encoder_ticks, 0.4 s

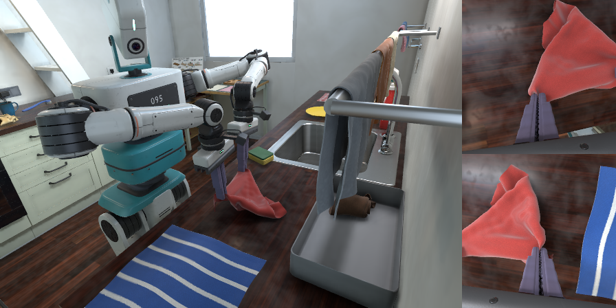R joints 104 26 -101 105 -78 76 -105, 413 -46 992, 0 11 -99, 3 -99 -11, 2. L joints 108 43 -106 120 -78 73 -104, 382 121 990, 1 -14 -99, 4 -99 14, 2. Torso joints 398. Base. Camera 823 -566 1444, -52 73 -44, 83 55 -6
3231,2344,896,3247,1165,2914,855,2,3279,2533,842,3409,1158,2877,864,2,398,0,0,2048

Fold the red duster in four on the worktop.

3228,2360,887,3308,1144,2898,900,0,3287,2534,821,3432,1149,2858,882,0,396,0,0,2048
